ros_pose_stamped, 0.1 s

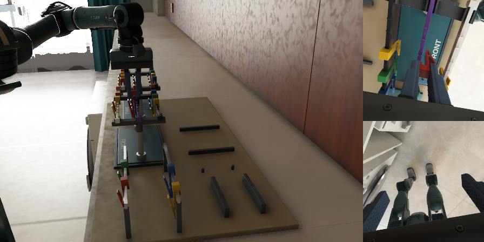R 395 -133 257, 0 0 -100, 0 -100 0, 110. L 219 505 187, 0 0 -100, -72 -69 0, 14. Base. Camera 878 -189 481, -54 75 -37, 82 58 -2
right_pose: {position: {x: 0.3951, y: -0.1328, z: 0.2575}, orientation: {x: -1.000, y: 0.001, z: 0.000, w: 0.000}}
right_gripper: {position: 0.1100}
left_pose: {position: {x: 0.2192, y: 0.5049, z: 0.1873}, orientation: {x: 0.920, y: -0.392, z: 0.000, w: 0.002}}
left_gripper: {position: 0.0136}
base: {forward: 0.0000, left: 0.0000, turn_left: 0.000}

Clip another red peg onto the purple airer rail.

right_pose: {position: {x: 0.3949, y: -0.1331, z: 0.2576}, orientation: {x: -1.000, y: 0.001, z: 0.000, w: 0.000}}
left_pose: {position: {x: 0.2191, y: 0.5055, z: 0.1759}, orientation: {x: 0.921, y: -0.390, z: -0.001, w: -0.002}}
left_gripper: {position: 0.0000}
base: {forward: 0.0001, left: 0.0000, turn_left: 0.000}
